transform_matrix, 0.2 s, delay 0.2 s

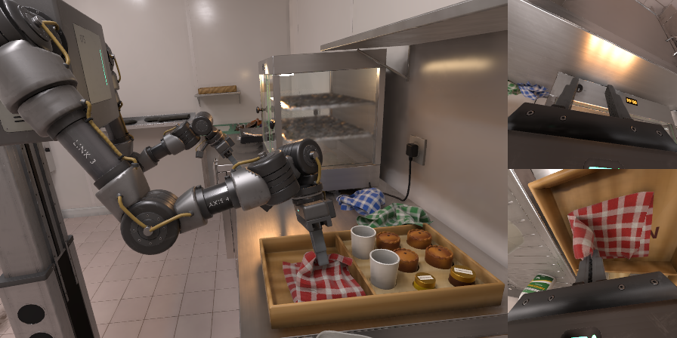R 571 -360 84, 11 -30 -95, 14 95 -28, 3. L 502 253 117, 54 2 -84, -4 100 0, 50. Base. Camera 342 -869 456, 18 94 -30, 97 -21 -7
right matrix: -0.984 0.140 0.109 0.571 0.103 0.950 -0.295 -0.360 -0.145 -0.280 -0.949 0.084; gripper: 0.003
left matrix: -0.840 -0.043 0.541 0.502 -0.037 0.999 0.022 0.253 -0.541 -0.001 -0.841 0.117; gripper: 0.050
base: 0.000 0.000 0.000

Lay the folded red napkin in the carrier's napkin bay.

right matrix: -0.989 0.141 0.032 0.576 0.121 0.928 -0.353 -0.332 -0.079 -0.346 -0.935 0.060; gripper: 0.005
